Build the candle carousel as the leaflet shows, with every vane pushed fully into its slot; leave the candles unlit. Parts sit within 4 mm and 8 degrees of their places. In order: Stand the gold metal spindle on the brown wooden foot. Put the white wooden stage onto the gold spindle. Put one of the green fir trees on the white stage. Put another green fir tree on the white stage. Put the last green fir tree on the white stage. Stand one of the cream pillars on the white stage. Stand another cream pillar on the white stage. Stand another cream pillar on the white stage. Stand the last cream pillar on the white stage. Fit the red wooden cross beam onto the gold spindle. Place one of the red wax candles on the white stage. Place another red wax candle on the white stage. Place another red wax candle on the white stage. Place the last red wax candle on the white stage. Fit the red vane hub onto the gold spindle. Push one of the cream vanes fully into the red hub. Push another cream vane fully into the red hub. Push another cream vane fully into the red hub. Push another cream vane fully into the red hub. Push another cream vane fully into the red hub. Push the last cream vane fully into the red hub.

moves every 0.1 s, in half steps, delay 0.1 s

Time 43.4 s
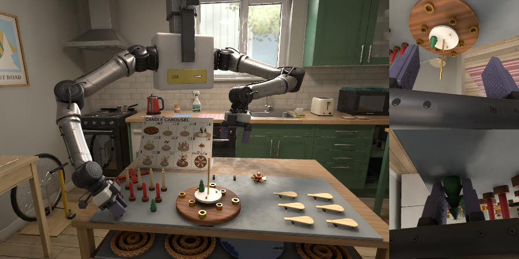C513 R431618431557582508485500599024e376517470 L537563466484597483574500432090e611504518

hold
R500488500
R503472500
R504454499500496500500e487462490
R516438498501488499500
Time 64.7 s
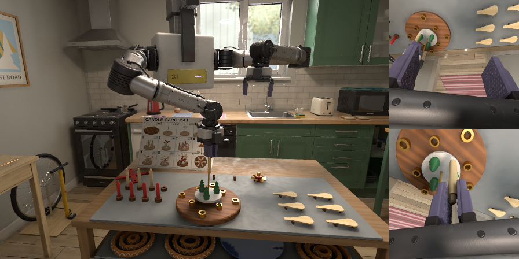C513 R516577458499600500583500556012e439499445 L563520485493599492590503457090e628479542

R549556470499508499500
R524550481
R508536491499502499500
R500528497
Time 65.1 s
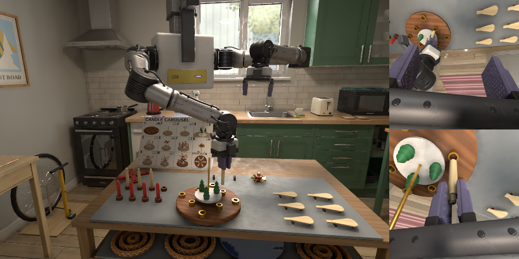C513 R526587453500600500585500552012e452506449 L563520485493599492590503457090e628479542

R499526499
R499516501
hold
R499500499
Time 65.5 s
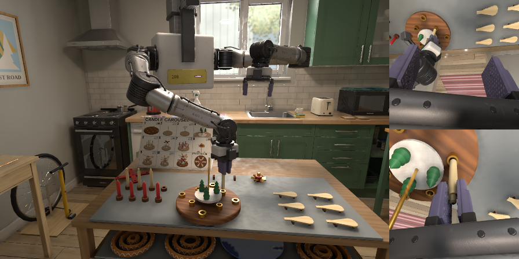C513 R526591453500600500586500552012e453509451 L563520485493599492590503457090e629479542

hold
hold
R499504499
R497508497
